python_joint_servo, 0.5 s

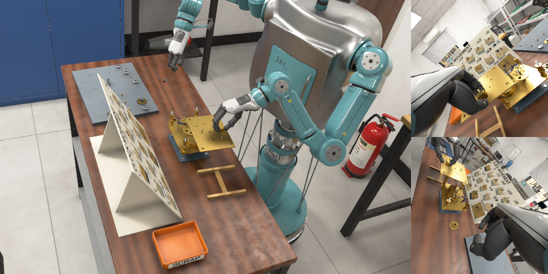R joints 67 84 -60 134 72 -60 29, 407 -287 1033, 0 0 -100, 91 42 0, 7, tips 17 31 106, 18 63 108, 6 44 74. L joints 38 11 -42 126 8 -93 31, 469 21 1011, 25 -12 -96, -90 35 -27, 17, tips 15 -33 123, 22 -64 125, 4 -66 124. Torso joints 328. Base. Camera 1267 646 1892, -55 -48 -68, -73 67 12
right.servo_j([1.177, 1.464, -1.042, 2.346, 1.254, -1.046, 0.511])
right.gripper.move(0.007)
right.move_thumb(0.017, 0.031, 0.106)
right.move_index(0.018, 0.063, 0.108)
right.move_middle(0.006, 0.044, 0.074)
left.servo_j([0.666, 0.189, -0.728, 2.196, 0.147, -1.618, 0.533])
left.gripper.move(0.017)
left.move_thumb(0.015, -0.033, 0.123)
left.move_index(0.022, -0.064, 0.125)
left.move_middle(0.004, -0.066, 0.124)
torso.move(0.328)
base.move(0.000, 0.000, 0.000)

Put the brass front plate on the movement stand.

right.servo_j([1.175, 1.464, -1.044, 2.346, 1.251, -1.043, 0.512])
right.gripper.move(0.008)
right.move_thumb(0.017, 0.030, 0.106)
right.move_middle(0.006, 0.043, 0.073)
left.servo_j([0.819, 0.023, -0.963, 2.008, 0.048, -1.672, 0.764])
left.gripper.move(0.002)
left.move_thumb(0.018, -0.052, 0.116)
left.move_index(0.021, -0.051, 0.120)
left.move_middle(0.004, -0.060, 0.122)
torso.move(0.329)
